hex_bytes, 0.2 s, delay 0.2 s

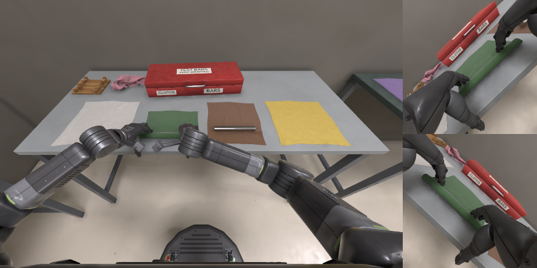R -66 513 376, -4 99 16, -21 -16 96, 96, tips 15 -12 123, 21 107 124, 4 106 126, -13 107 122, -28 101 104. L -240 513 379, 4 99 16, -21 17 -96, 96, tips 15 12 123, 21 -107 124, 4 -106 126, -13 -107 122, -28 -105 102. Base. Head 0 49. Camera 1395, 0 77 64, 100 0 0

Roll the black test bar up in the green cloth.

8137B07FB7DC8028010008008008007F27F180180080080080080080080080080081184E7F28278167FB000800800800800800800800800800800800800800800800800800800800800
